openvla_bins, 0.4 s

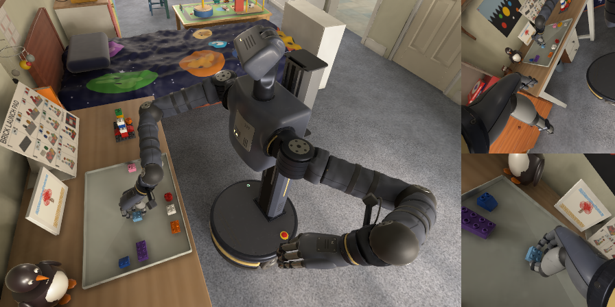R -362 235 960, -1 67 74, -95 22 -22, 14, tips 15 26 124, 16 66 125, 7 44 72, -10 41 64, -21 40 58. L 184 253 609, -2 67 74, 96 22 -17, 96, tips 15 12 123, 21 -106 124, 4 -106 125, -13 -107 122, -28 -104 102. Base. Camera 902, 2 -67 -74

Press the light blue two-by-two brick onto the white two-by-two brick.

124 97 113 128 128 128 0 129 132 125 129 125 126 128 128 126 128 128 125 128 128 126 128 128 128 128 128 128 255 128 128 128 128 128 128 128 128 128 128 128 128 128 128 128 128 128 128
